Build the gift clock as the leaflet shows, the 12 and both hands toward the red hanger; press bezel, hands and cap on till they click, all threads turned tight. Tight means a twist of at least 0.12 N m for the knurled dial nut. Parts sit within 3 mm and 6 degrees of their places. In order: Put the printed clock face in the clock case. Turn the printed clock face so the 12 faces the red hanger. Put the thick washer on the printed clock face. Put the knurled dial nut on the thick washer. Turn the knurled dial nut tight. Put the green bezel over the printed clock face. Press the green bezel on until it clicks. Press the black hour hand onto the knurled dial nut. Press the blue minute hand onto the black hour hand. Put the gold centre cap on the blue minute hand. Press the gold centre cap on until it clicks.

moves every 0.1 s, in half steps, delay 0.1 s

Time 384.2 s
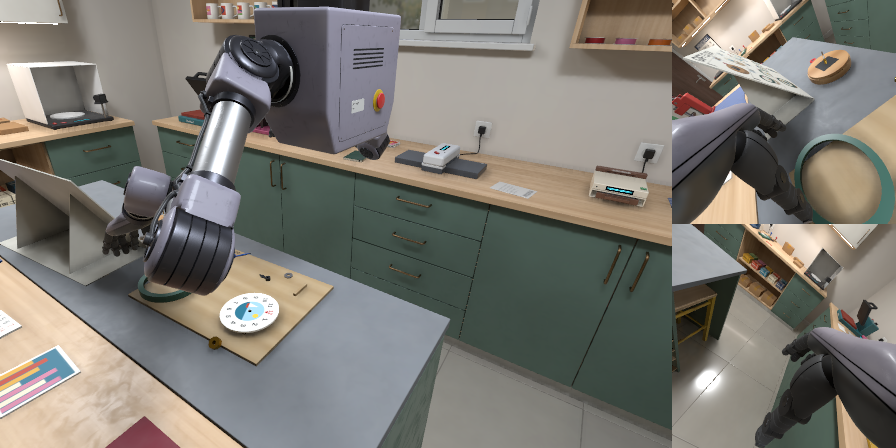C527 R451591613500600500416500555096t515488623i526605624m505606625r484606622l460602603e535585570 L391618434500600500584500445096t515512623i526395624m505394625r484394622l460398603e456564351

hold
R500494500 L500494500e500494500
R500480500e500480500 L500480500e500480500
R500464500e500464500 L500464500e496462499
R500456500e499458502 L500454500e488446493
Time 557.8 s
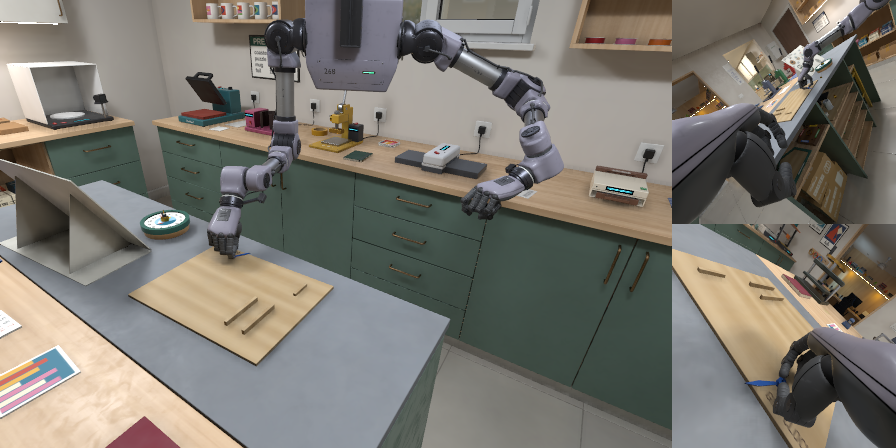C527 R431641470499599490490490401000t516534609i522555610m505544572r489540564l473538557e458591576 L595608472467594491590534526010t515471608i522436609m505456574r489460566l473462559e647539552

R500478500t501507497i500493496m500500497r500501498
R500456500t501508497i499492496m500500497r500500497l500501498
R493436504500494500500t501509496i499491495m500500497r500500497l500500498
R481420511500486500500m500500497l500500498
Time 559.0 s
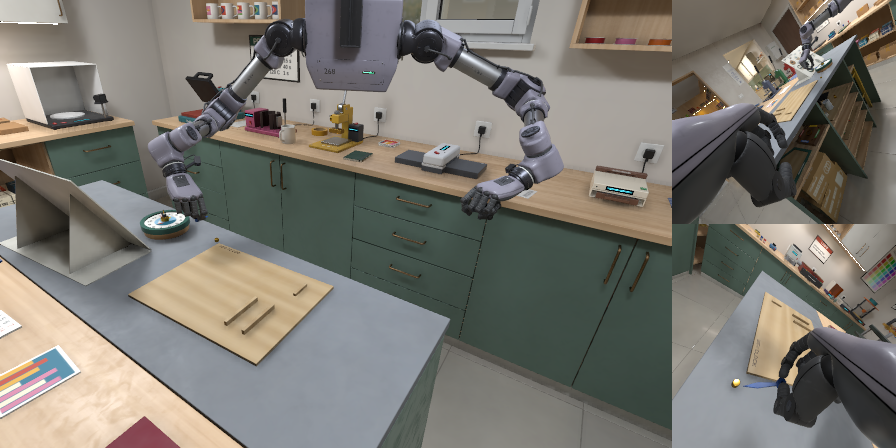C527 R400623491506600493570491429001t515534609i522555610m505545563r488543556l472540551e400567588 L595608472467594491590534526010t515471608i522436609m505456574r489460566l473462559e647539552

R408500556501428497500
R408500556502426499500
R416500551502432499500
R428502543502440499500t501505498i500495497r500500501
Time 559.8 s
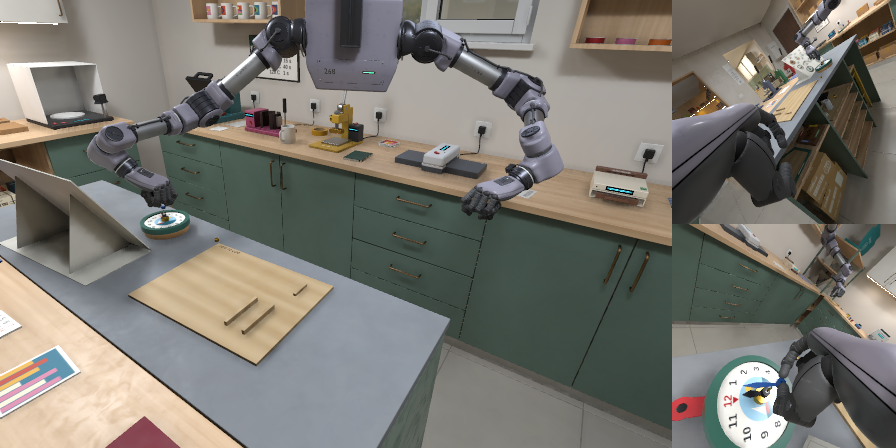C527 R370623510511599500599489506001t515534609i522555610m505545564r488542557l472539552e393558562 L595608472467594491590534526010t515471608i522436609m505456574r489460566l473462559e647539552

R497502502
R498502501t501506497i500495497
Rm500501499r500501499l500500499
Rt501507497i500494497m500501498r500501498l500501499
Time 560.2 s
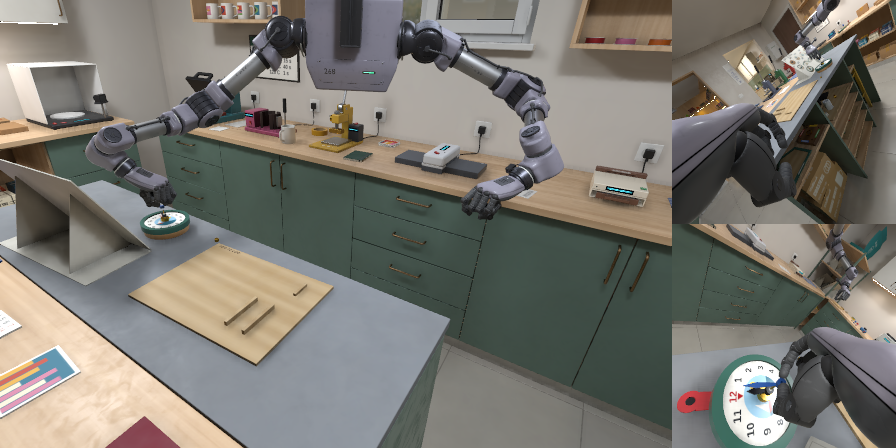C527 R369623511510599501599490508000t515534609i522555610m505544566r488542559l472539553e394558561 L595608472467594491590534526010t515471608i522436609m505456574r489460566l473462559e647539552

Rl500501498
Rm500500498r500501498
Rt501506497
R500502500506498506500
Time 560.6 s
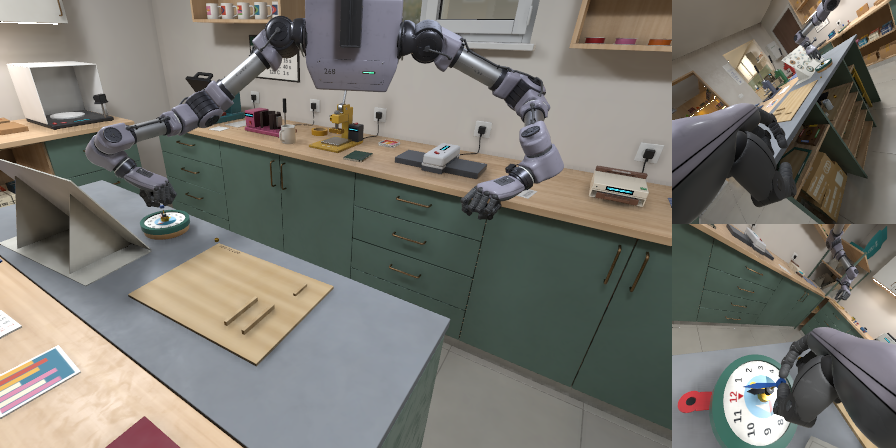C527 R369623511510599501599490508001t515534609i522555610m505545563r488543556l472540551e394558561 L595608472467594491590534526010t515471608i522436609m505456574r489460566l473462559e647539552

R502506499515498517500
R505508497520500521500i500495497m500500501
R504508500516500518500t502505498r500499501l500500501
R500504500509500511500
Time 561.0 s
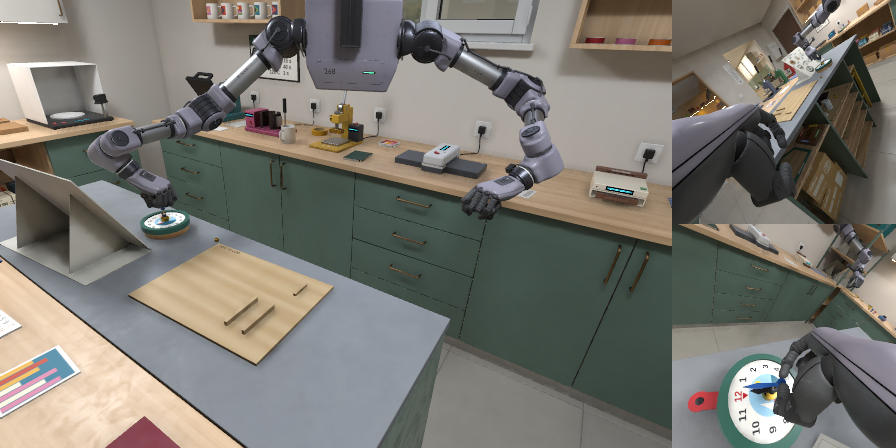C527 R369624511499599511600500509001t515534609i522555610m505545563r488543556l472540551e396560559 L595608472467594491590534526010t515471608i522436609m505456574r489460566l473462559e647539552

R500502500505500504500
hold
Rt501505498m500500501
hold
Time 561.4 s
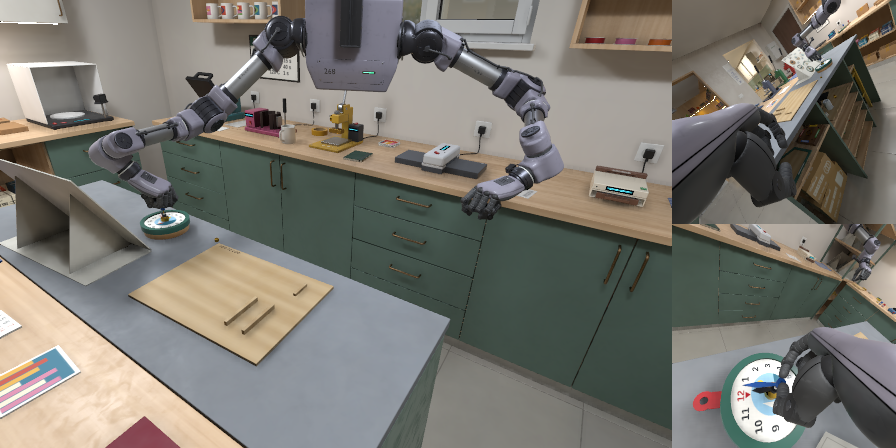C527 R369624511495599515600503509001t516534609i522555610m505545564r488542557l472540552e398562558 L595608472467594491590534526010t515471608i522436609m505456574r489460566l473462559e647539552

Rr500500501l500499500
hold
hold
R500498500
R503498501
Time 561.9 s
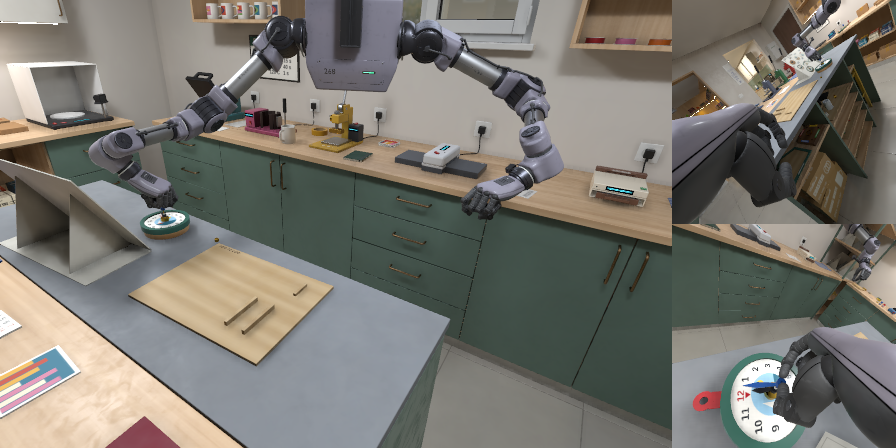C527 R369624511495599515600503509001t515534609i522555610m505545565r488542558l472539552e398562558 L595608472467594491590534526010t515471608i522436609m505456574r489460566l473462559e647539552

R503502501
R500508500
R500510500
R500510500
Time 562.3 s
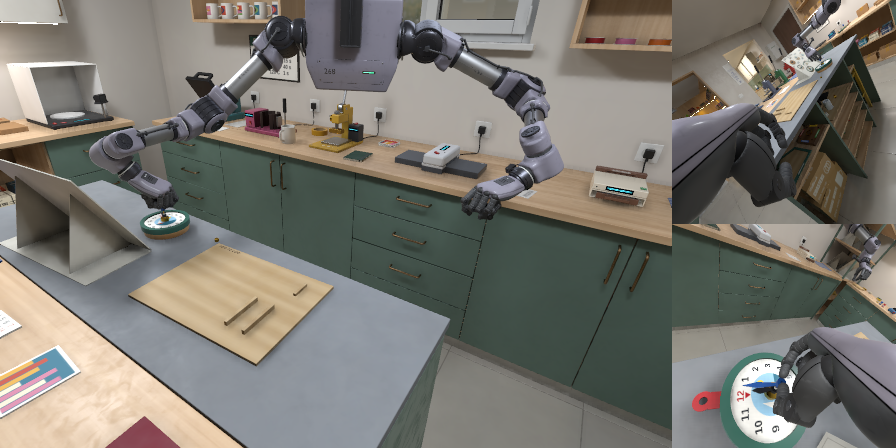C527 R369625511495599515600503509001t515534609i522555610m505545565r488542558l472539552e398562558 L595608472467594491590534526010t515471608i522436609m505456574r489460566l473462559e647539552

R500510500
R500508500
R500506500
hold
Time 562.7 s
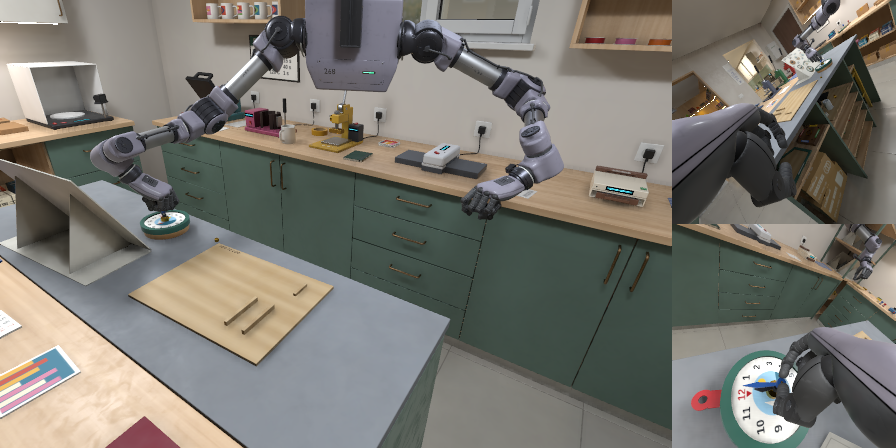C527 R369627511495599515600503509001t515534609i522555610m505545565r488542558l472539552e399562557 L595608472467594491590534526010t515471608i522436609m505456574r489460566l473462559e647539552

R500502500
hold
hold
R500500500501498502500
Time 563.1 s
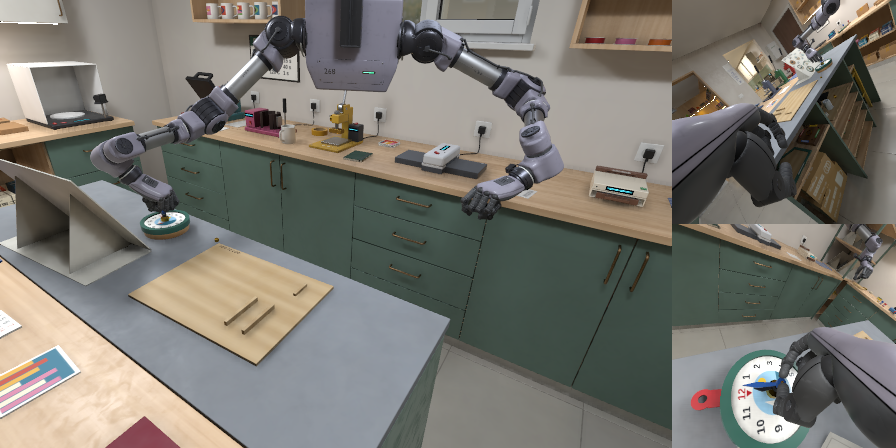C527 R369627511495599515600503509001t515534609i522555610m505545565r488542558l472539552e399562557 L595608472467594491590534526010t515471608i522436609m505456574r489460566l473462559e647539552

R500502500501496502500
R503506501
R504508502
R504512502t501506498r500500499
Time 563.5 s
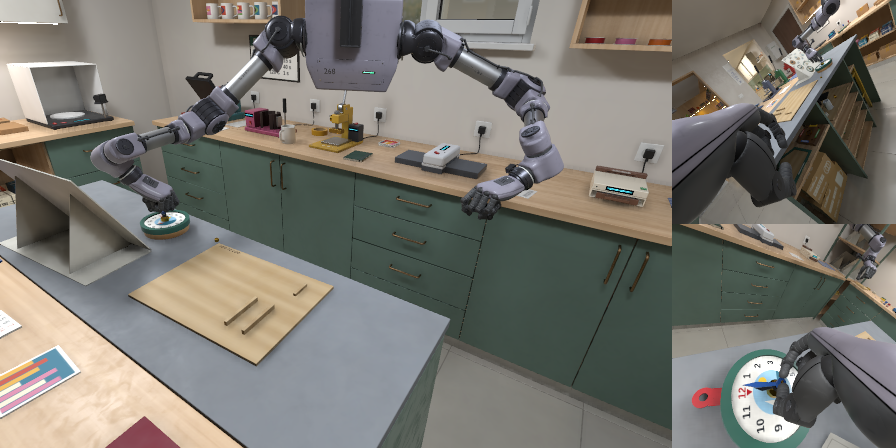C527 R369628511494599515599504511001t515534609i522555610m505545565r488542558l472539552e399563556 L595608472467594491590534526010t515471608i522436609m505456574r489460566l473462559e647539552

R504514502t501508497i499493496m500500499l500501500
Rt501510496i499491495
Rt502513495i499489494l500501499
R504508502t502514494i499487493m500500499r500501499
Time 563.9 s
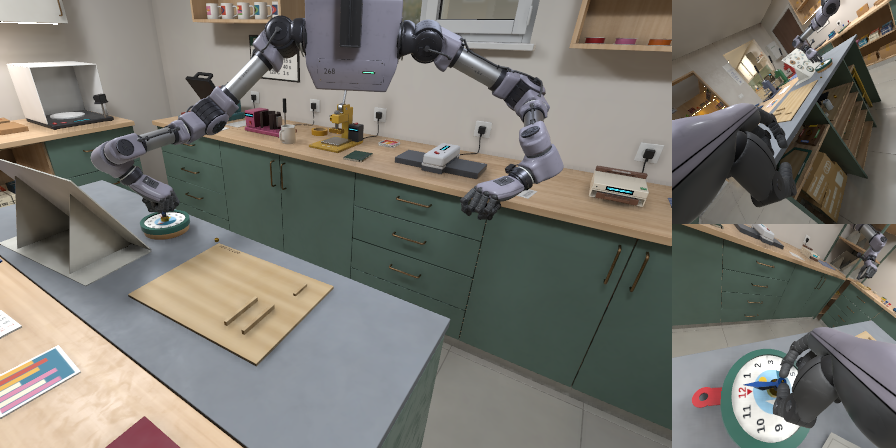C527 R369628511494599515599504511001t515534608i522555609m505545564r488542557l472540552e399563556 L595608472467594491590534526010t515471608i522436609m505456574r489460566l473462559e647539552

R501502502
R501500502i499487492
R500498500
Rt502512495i499489493
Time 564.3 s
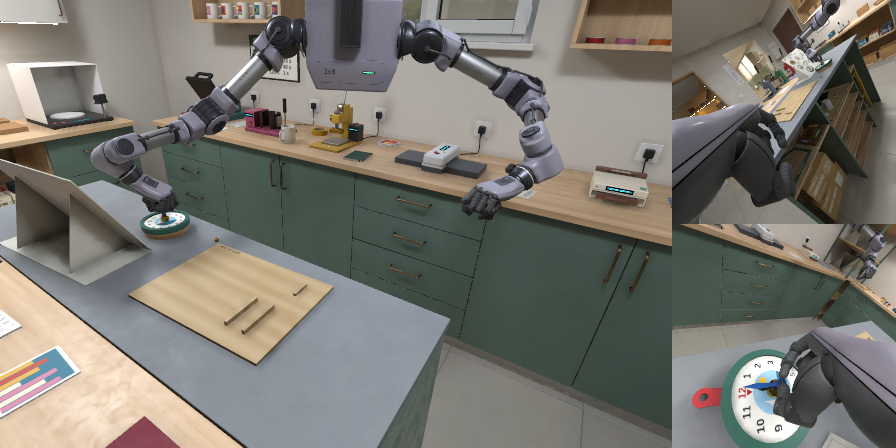C527 R369628511494599515599504511001t515534609i522554610m505545563r488543556l472540551e399563556 L595608472467594491590534526010t515471608i522436609m505456574r489460566l473462559e647539552

Rt502511495i499490494
Rt502509496i499491495
Rt502508496i499492495
Rt502507497i500493496
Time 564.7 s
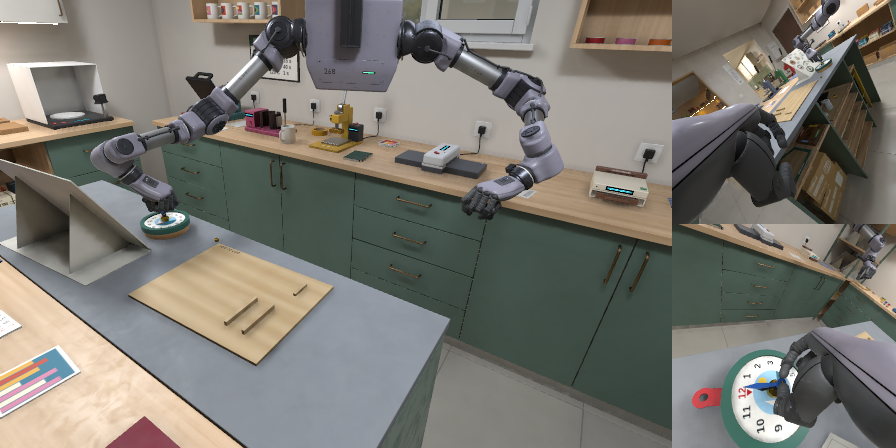C527 R369628511494599515599504511001t515534609i522555610m505545563r488543556l472540551e399563556 L595608472467594491590534526010t515471608i522436609m505456574r489460566l473462559e648539552

Rt502506497i500494496
Rt502506498i500495497
R500502500500504500500t501505498
R500502500497508499500m500500501r500499501l500499501
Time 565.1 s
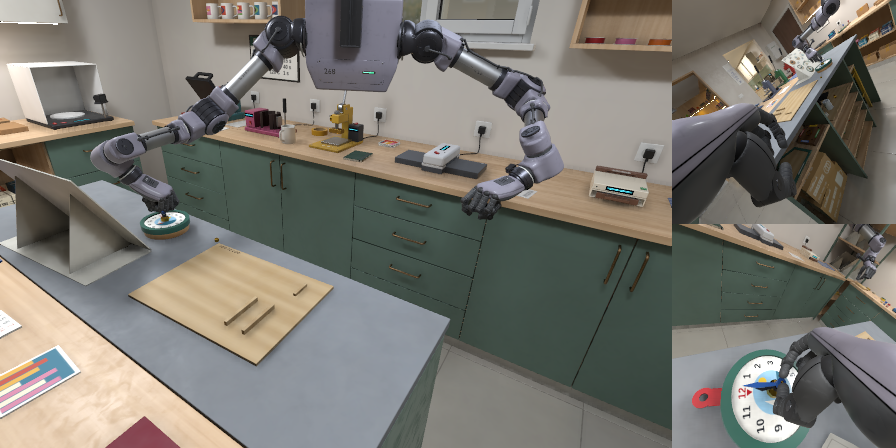C527 R369628511494599515599504510001t515534609i522555610m505545563r488543556l472540551e399563556 L595608472467594491590534526010t515471608i522436609m505456574r489460566l473462559e647539552

R501506502497508499500
R504510502
R504514502t501506498
R505518501t502509497i500492496
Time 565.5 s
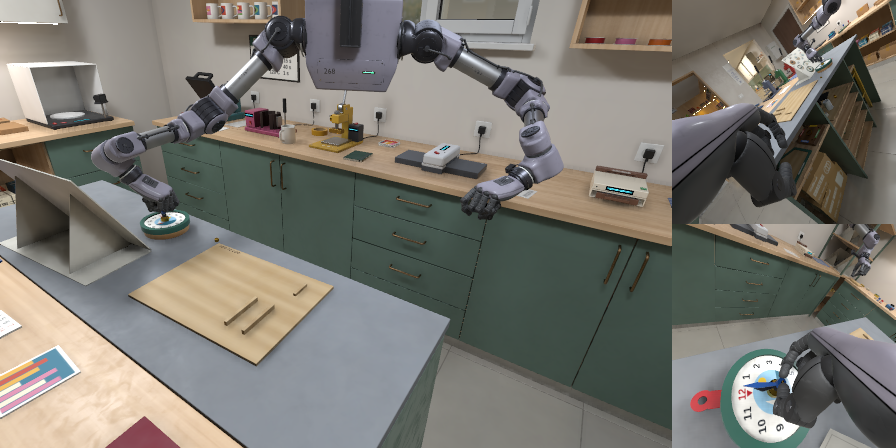C527 R369628511495599514600504506001t515533608i522555609m505545564r488542557l472539552e398562558 L595608472467594491590534526010t515471608i522436609m505456574r489460566l473462559e647539552

R507516503t502512496i499490495
Rt502514494i499487493m500500499r500500499l500501499
R504508502502500499500t502516493i499486492
R503502501r500501499
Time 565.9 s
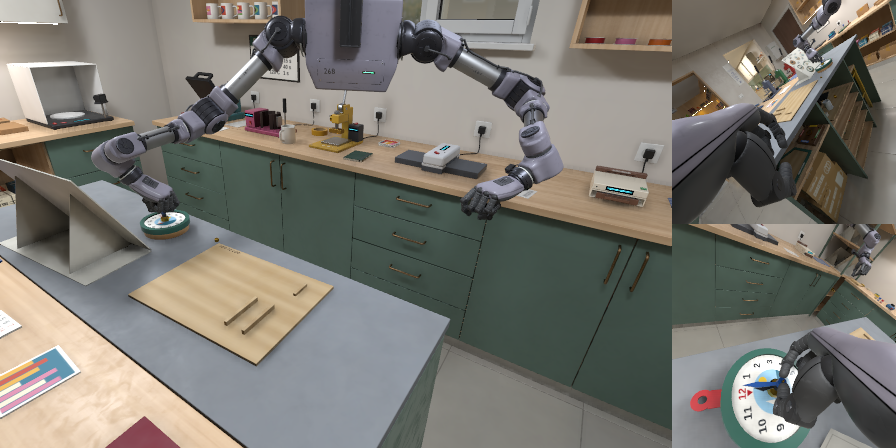C527 R369628511495599514600504506001t515534608i522555609m505545564r488542556l472540551e399563558 L594608472467594491590534526010t515471608i522436609m505456574r489460566l473462559e647539552

R502498499
R500498500t502515493i499487492
R500498500t502513494i499489493
Rt501511495i499490494
Rt501509496i499492495
Rt501507497i499493496
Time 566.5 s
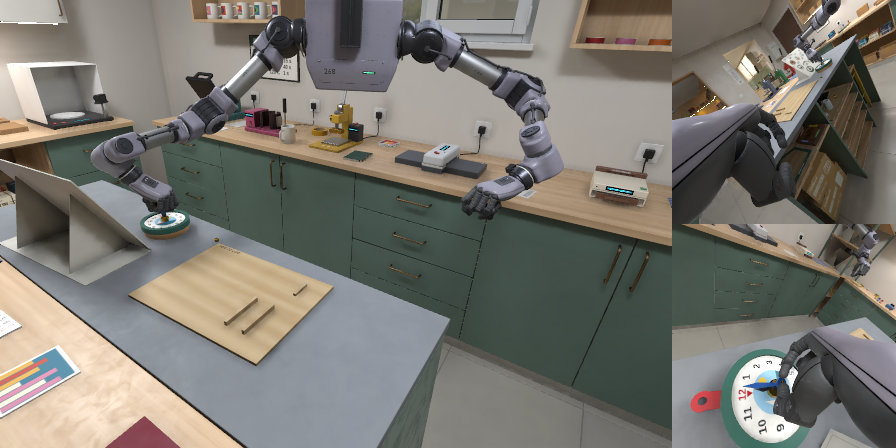C527 R369628511495599515600504506001t515534609i522555610m505545563r488543556l472540551e398562557 L595608472467594491590534526010t515471608i522436609m505456574r489460566l473462559e648539552

Rt501506497i499494496
Ri500495497
Rt501504498i500496497
Rt500501499i500499499
Rt500499500i500501500
hold
Rt500499500i500502500
Rt500497500i500505500m500499504r500498503l500499503
Rt501494500i501508500m500499507r500499505l501498505
Rt500496500m500498507r500499505l501498506
Rt500499500m500500506r500499506l500498505
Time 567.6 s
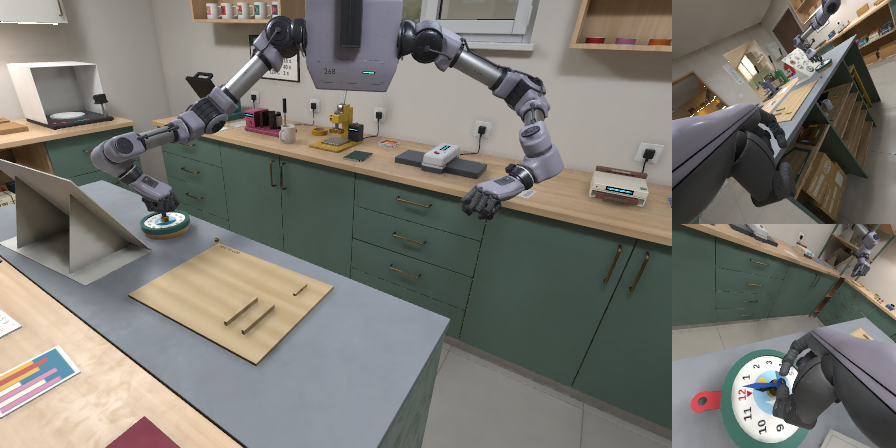C527 R369628511495599515600504506006t515531609i522559610m505544567r488542558l473539553e398562557 L595608472467594491590534526010t515471608i522436609m505456574r489460566l473462559e647539552

Rm500500504r500499505
R502496499m500501503r500499504l500500502
R503478498
R511460496498502501500m500500501r500499501l500500501
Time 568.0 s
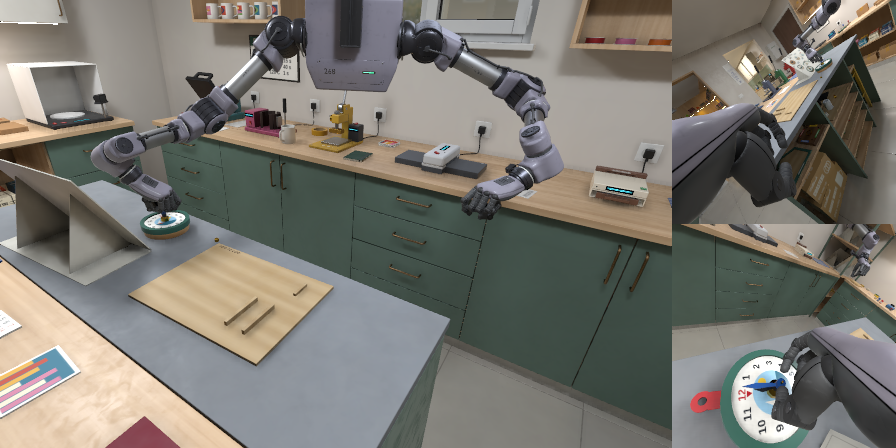C527 R370627511495599515600504506009t515529609i522563610m505543573r489541565l473537558e398562558 L595608472467594491590534526010t515471608i522436609m505456574r489460566l473462559e647539552

R539464488495506499500
R572480480493510497500
R593492472491514496500
R601498469488516496500
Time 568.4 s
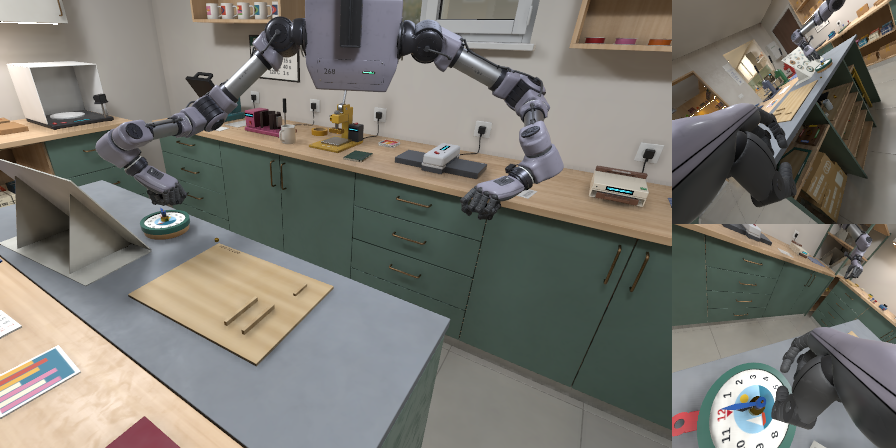C527 R378621508496599512600504502009t515530609i522563610m505543574r489540566l473537559e396563566 L595608472467594491590534526010t515471608i522436609m505456574r489460566l473462559e647539552

R602500468488516496500
R604504467490516495500
R592524470491514496500
R579546476492512498500
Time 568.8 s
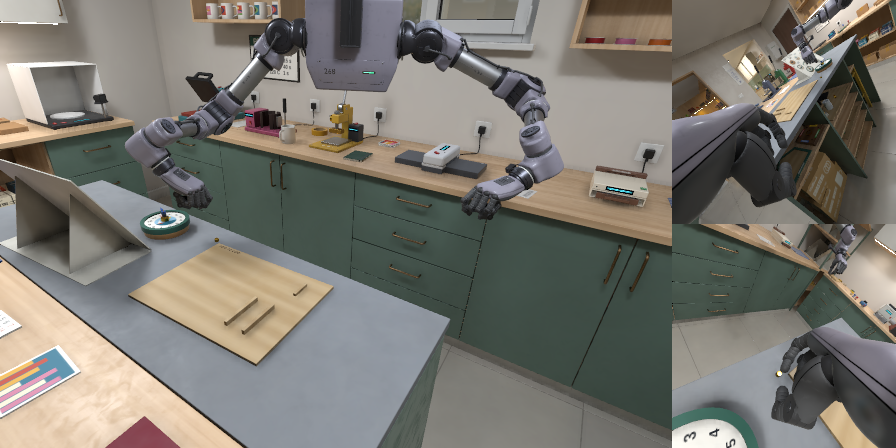C527 R400620501499600504600502490009t515530609i522563610m505543574r489540566l473537559e401568574 L595608472467594491590534526010t515471608i522436609m505456574r489460566l473462559e647539552

R550558482493506497500
R522562487
R510548489
R511532491
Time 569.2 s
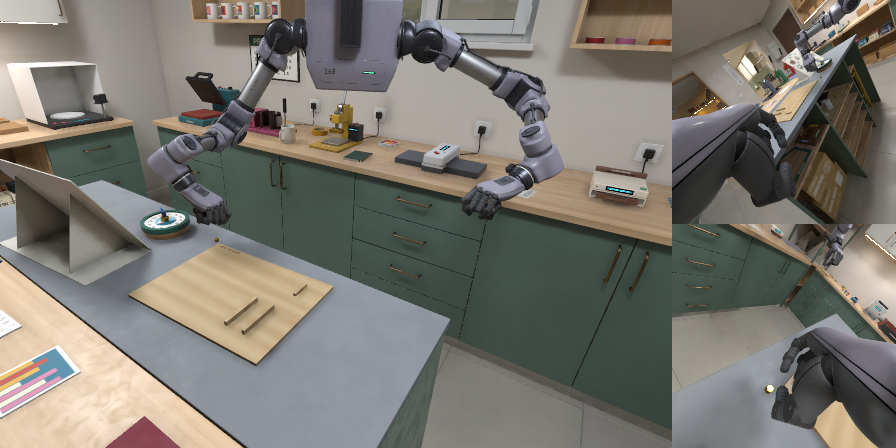C527 R412632496500600500599500485009t515530609i522564610m505543574r489540566l473537559e412577572 L595608472467594491590534526010t515471608i522436609m505456574r489460566l473462559e647539552

R508518493
hold
hold
hold
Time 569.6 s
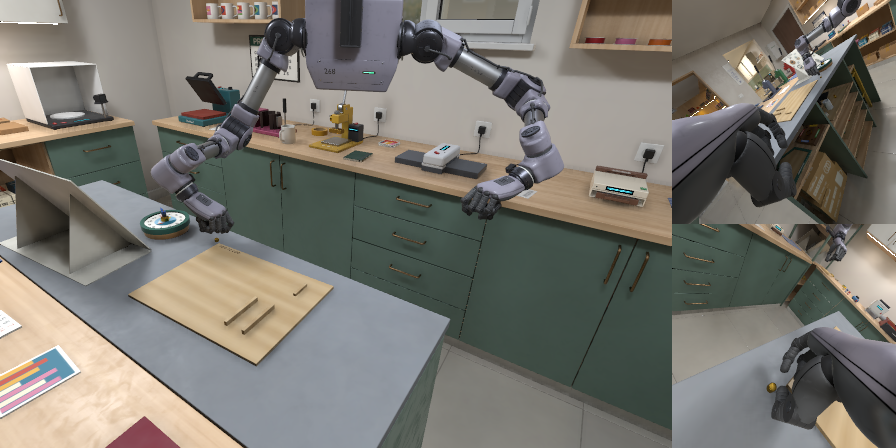C527 R413637495500600500599500485009t515530609i522564610m505543574r489540566l473537559e416579570 L595608472467594491590534526010t515471608i522436609m505456574r489460566l473462559e647539552

hold
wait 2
R500514500t500498500i500502500
R500526500
R500528500
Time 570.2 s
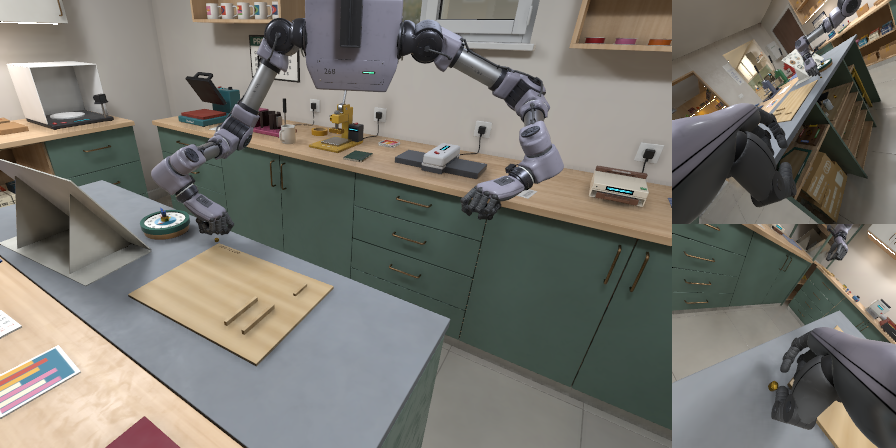C527 R413639495500600500599500485010t515529609i522564610m505543574r489540566l473537559e416579569 L595608472467594491590534526010t515471608i522436609m505456574r489460566l473462559e647539552

R500524500
R500516500
R500510500
hold
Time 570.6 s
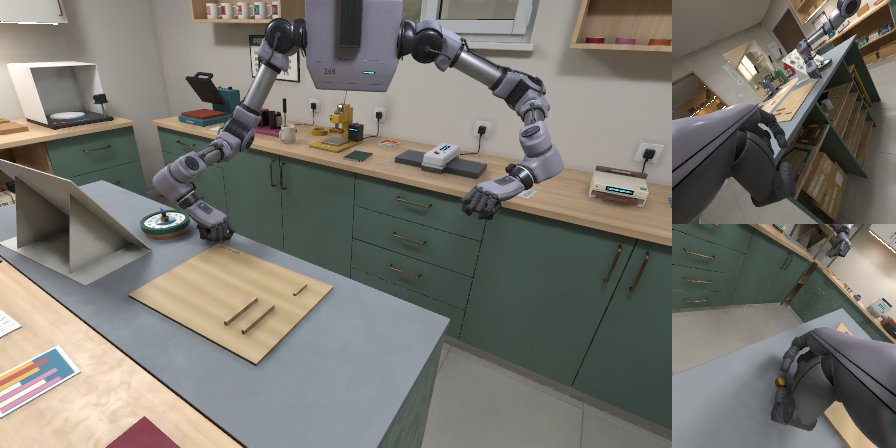C527 R413643495500600500599500485012t515528609i523565610m505543574r489540566l473537559e418580568 L595608472467594491590534526010t515471608i522436609m505456574r489460566l473462559e647539552

hold
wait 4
R498500501
hold
hold
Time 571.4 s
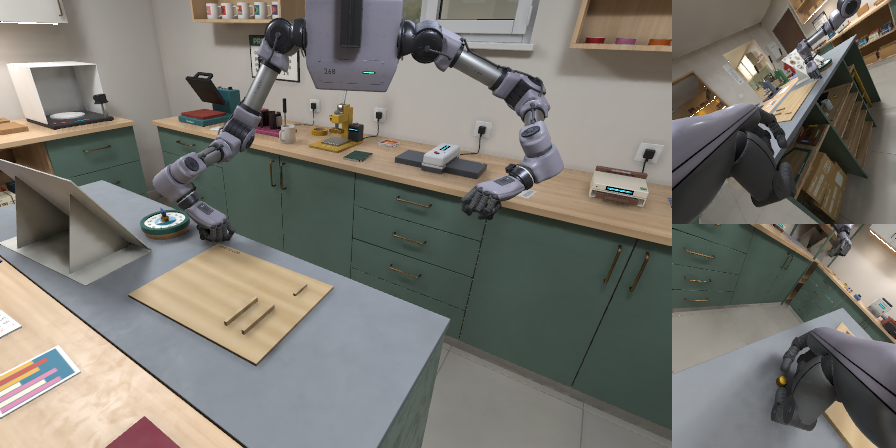C527 R413644495500600500599500485012t515528609i523565610m505543574r489540566l473537559e418580568 L595608472467594491590534526010t515471608i522436609m505456574r489460566l473462559e647539552

hold
Rt500505500i499496500
Rt500506500i499494500
Ri499494499
Ri499494499
hold
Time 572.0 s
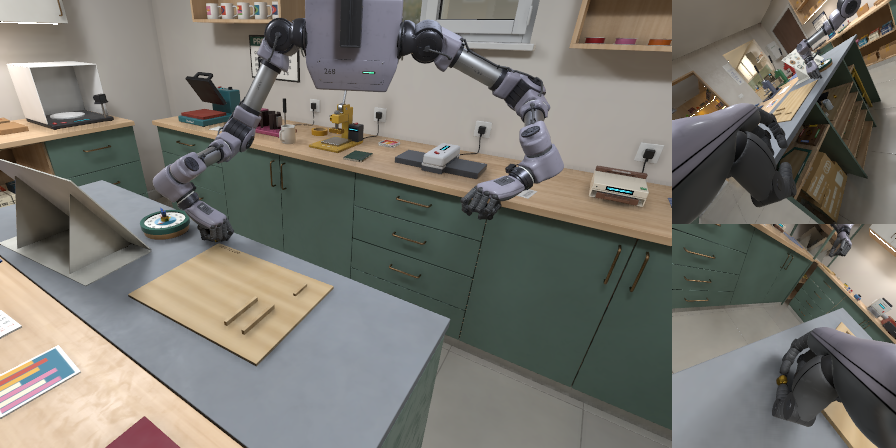C527 R413644495500600500599500485005t515532609i522561610m505543574r489540566l473537559e418580568 L595608472467594491590534526010t515471608i522436609m505456574r489460566l473462559e647539552

Rt500501500
Rt501502498i500496498
Rt502512493i499488492m500500497r500501498l500500498
Rt504520488i499481486r500500497
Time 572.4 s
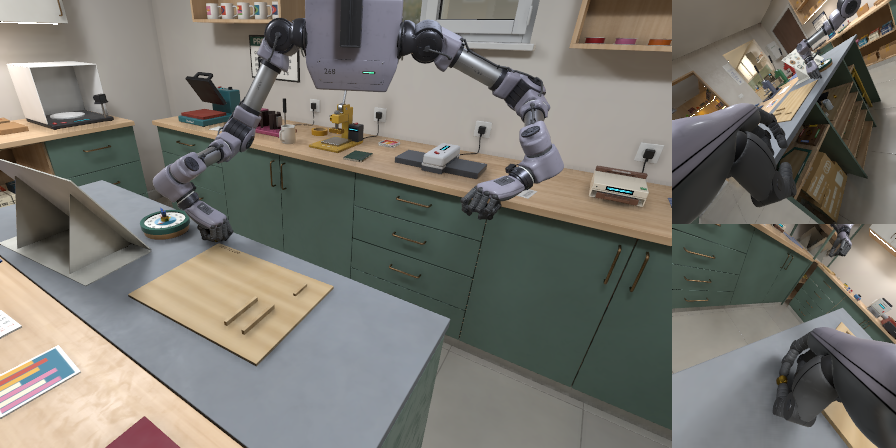C527 R413644495500600500599500485002t515533609i522557610m505543574r489540566l473537559e418580568 L595608472467594491590534526010t515471608i522436609m505456574r489460566l473462559e647539552

Rt503517490i499485489m500500497l500500497
Rt504516492i499484490m500500497r500500497
Rt504514493i499486491m500500497r500500497l500500498
R500498500t503513494i499487492m500500497l500500498
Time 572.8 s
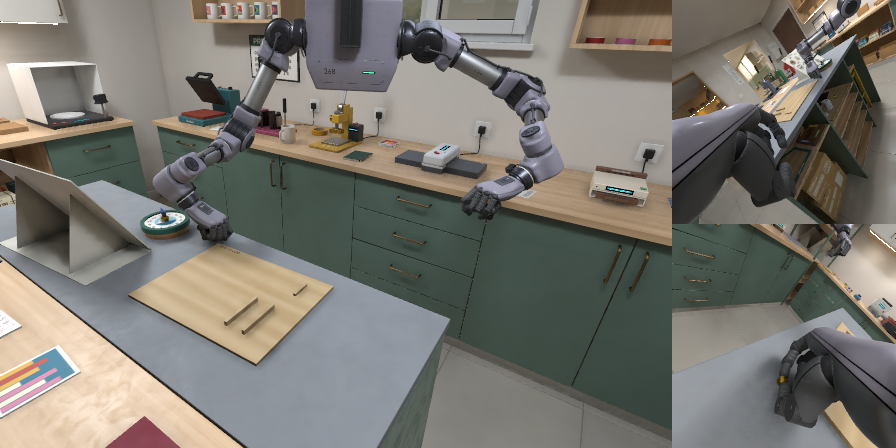C527 R413644495500600500599500485000t514535607i522556609m505543570r489540563l473537556e418580568 L595608472467594491590534526010t515471608i522436609m505456574r489460566l473462559e647539552

R500492500t503511495i499488493m500500497r500500497l500500498
R500478500t503510495i499490494m500500497l500500498
R500458500t503509496i499491495m500500497r500501497l500501498
R498438501t503507497m500500497l500501498
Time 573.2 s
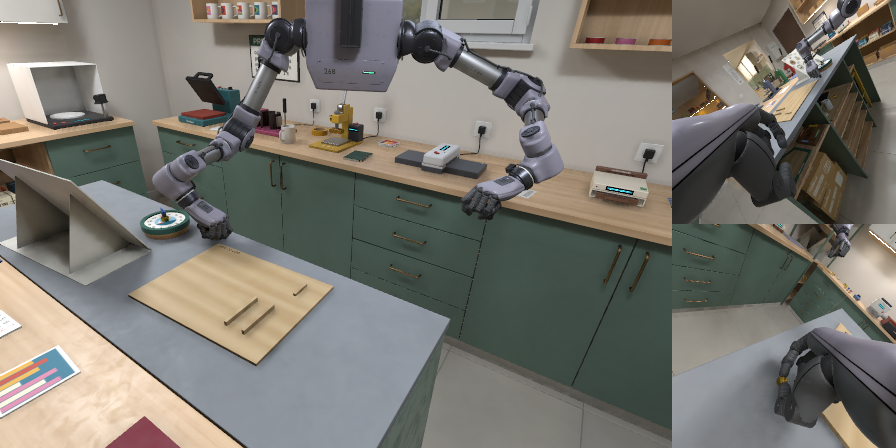C527 R413641495500600500599500485000t514535608i522556609m505543566r489540559l473537554e417579569 L595608472467594491590534526010t515471608i522436609m505456574r489460566l473462559e647539552

R492420502500502500500i499492496m500501498r500501498l500501498
R471422510500504500500t502506497i499493496m500501498r500501499
R438440521500506500500t502506498m500501499r500501499l500501499
R411462531502510499500t502505498i500494497r500502499
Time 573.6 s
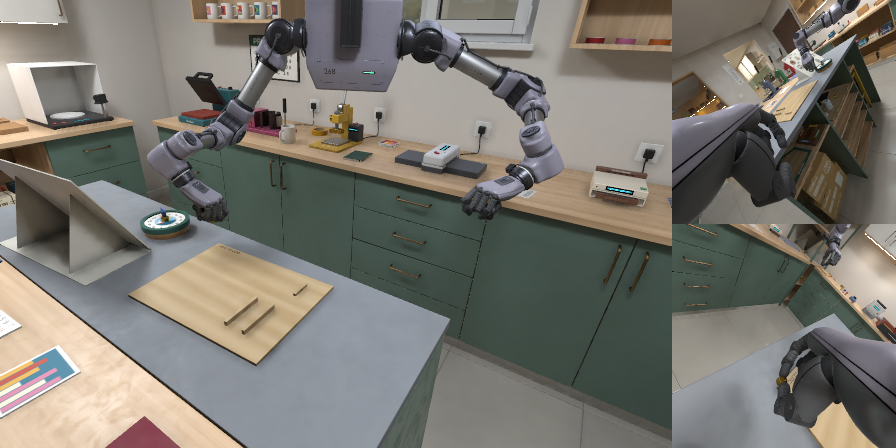C527 R412628496500600500599500484000t515534608i522556609m505544564r488541557l473539552e408574574 L595608472467594491590534526010t515471608i522436609m505456574r489460566l473462559e647539552

R399484533502512499500l500501499
R395496535499512498500t502505498l500501499
R395500535499512498500i500495497
R401502534500512500500t501504498
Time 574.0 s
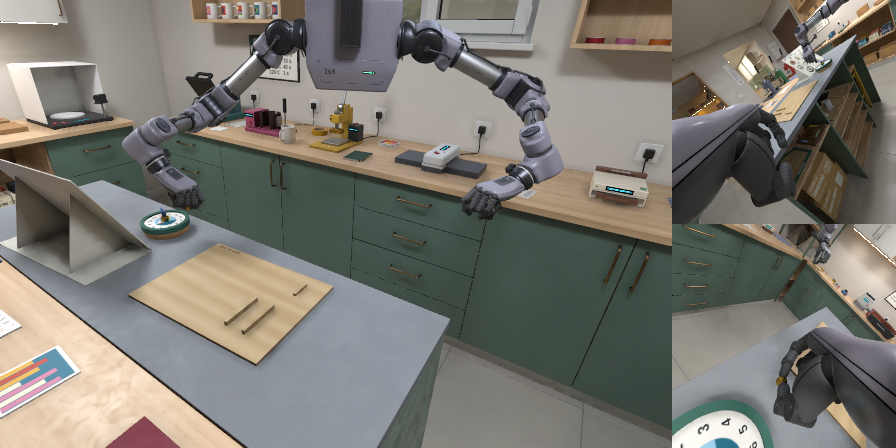C527 R390621503500600500597500476001t515534608i522555609m505545563r488543556l472540551e393560580 L595608472467594491590534526010t515471608i522436609m505456574r489460566l473462559e647539552

R418502526500510500500
R440506520501508502500
R463514513t502503499i500497499r500499501l500500501
R483516506t502504499m500500501
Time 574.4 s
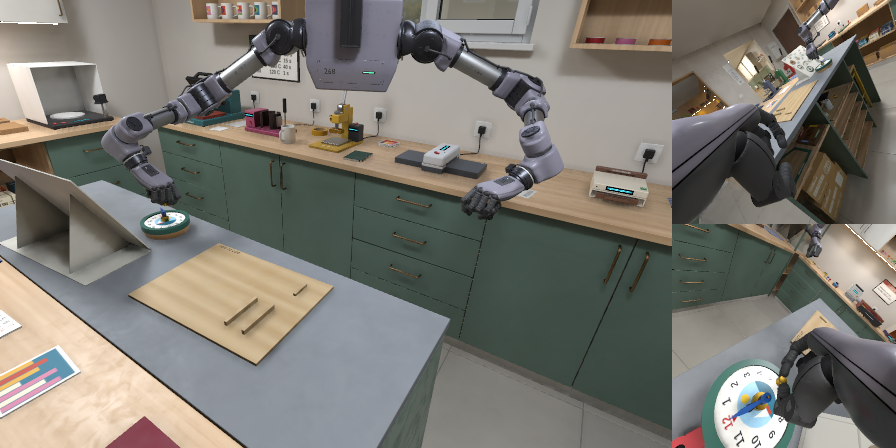C527 R371621510500600500595500468001t515534608i522555609m505545563r488543556l472540550e387553580 L595608472467594491590534526010t515471608i522436609m505456574r489460566l473462559e647539552

R496508500t501502499i500498499m500500502r500499502l500499502
Rm500500503r500499502l500499502
Rm500499503r500499502l500499502
R500502500i500498499r500499502
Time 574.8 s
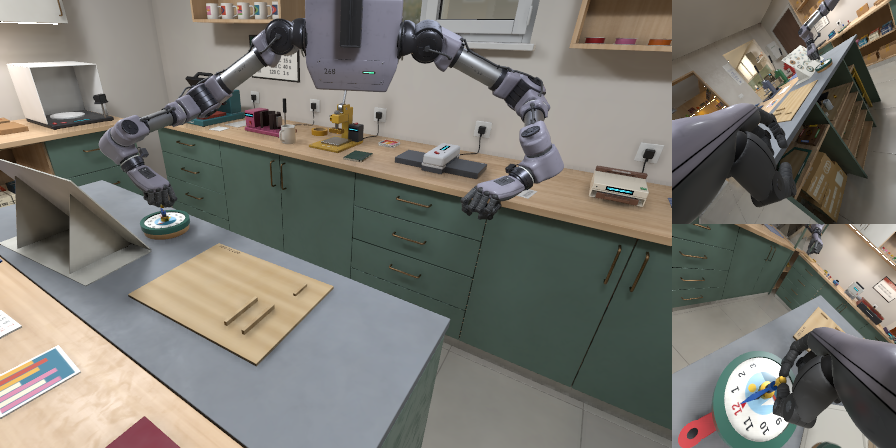C527 R369623510500600500595500468002t515533608i522555609m505545565r488542557l472539552e388554579 L595608472467594491590534526010t515471608i522436609m505456574r489460566l473462559e647539552

Rt501503499i500497499l500500501
Rt501504499m500500501
hold
hold
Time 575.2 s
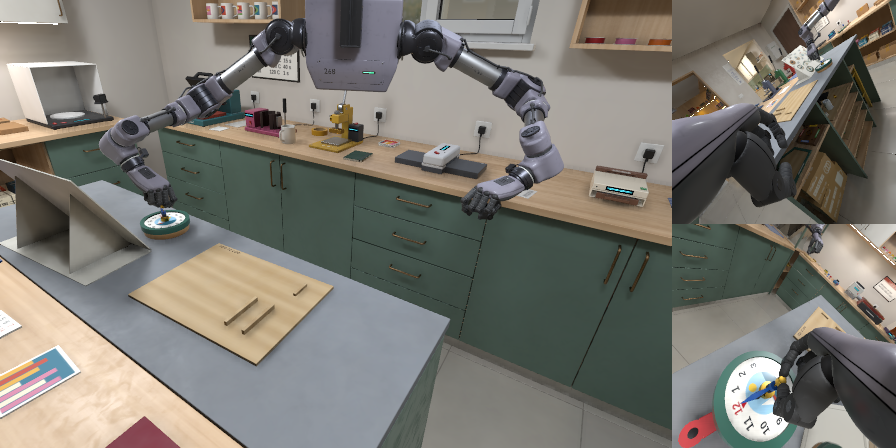C527 R369624510500600500595500468001t515533608i522556610m505544567r488541559l473539554e388554579 L595608472467594491590534526010t515471608i522436609m505456574r489460566l473462559e647539552

R500504500
R498508501t501503499
R500508500r500500501
R500504500
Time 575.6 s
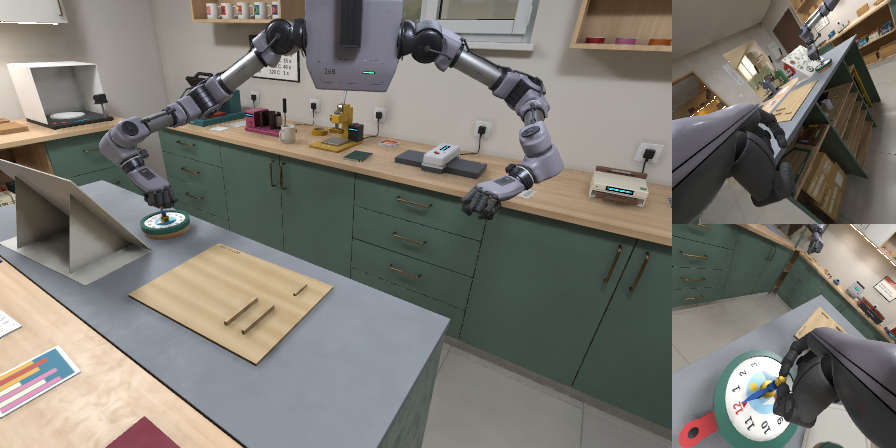C527 R369624510500600500595500468001t515534608i522556610m505544567r488541559l473539554e389555578 L595608472467594491590534526010t515471608i522436609m505456574r489460566l473462559e647539552

R500502500
hold
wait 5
R499500498
hold
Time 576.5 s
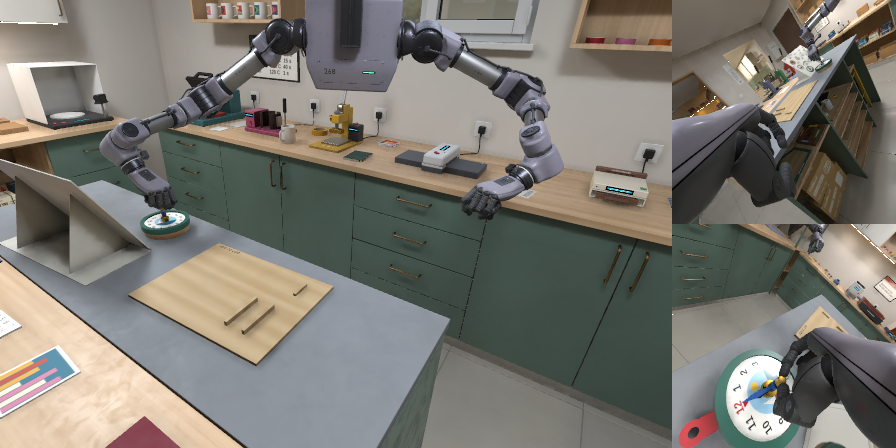C527 R369625511500600500595500468001t515534608i522556610m505544567r488541560l473539554e389555578 L595608472467594491590534526010t515471608i522436609m505456574r489460566l473462559e647539552

R499502498
R500504500
R500504500
R500506500
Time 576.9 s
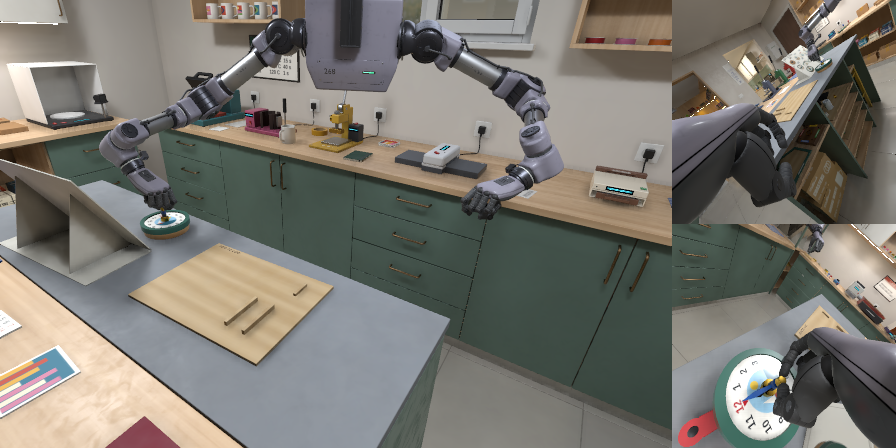C527 R369626510500600500595500468001t515534608i522556610m505544567r488541560l473539554e389556577 L595608472467594491590534526010t515471608i522436609m505456574r489460566l473462559e647539552

hold
hold
hold
hold
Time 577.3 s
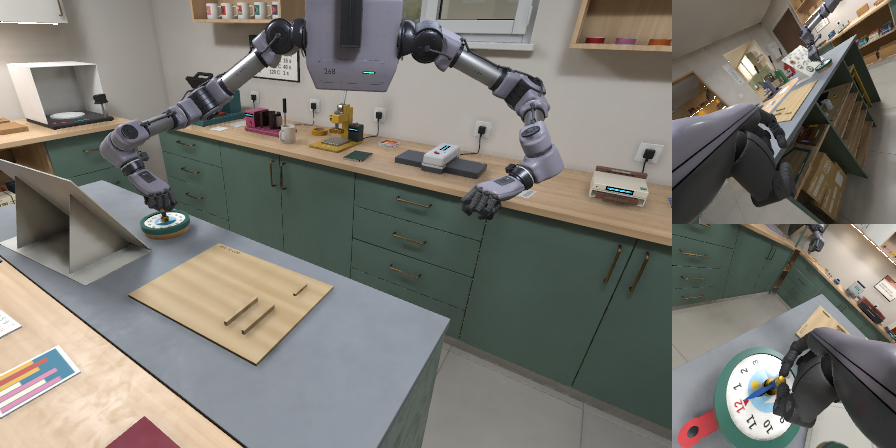C527 R369626510500600500595500468001t515534608i522556610m505544567r488541560l473539554e390556577 L595608472467594491590534526010t515471608i522436609m505456574r489460566l473462559e647539552

hold
Rt500501500i500498499
Rt500499500i500499500
Ri500501500
hold
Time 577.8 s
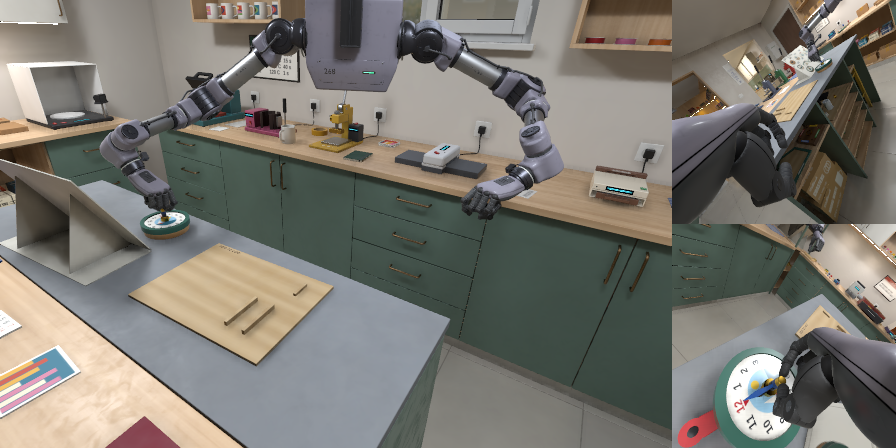C527 R369626510500600500595500468002t515533609i522556610m505544567r488541560l473539554e390556577 L595608472467594491590534526010t515471608i522436609m505456574r489460566l473462559e647539552

Rt500499500i500502500
hold
Rt500496500i500505500
Rm500500501r500500501l500500501
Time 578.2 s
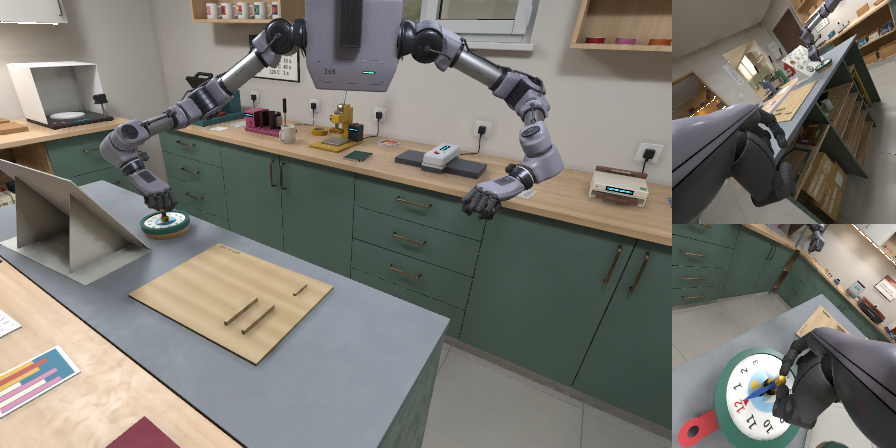C527 R369626510500600500595501468004t515531609i522558610m505544567r488541560l473539554e390556577 L595608472467594491590534526010t515471608i522436609m505456574r489460566l473462559e647539552

Rt500499500m500500504r500499503l500499503
Rm500500505r500499504l500499504
R500498500m500500505r500499504l500499504
R500492500
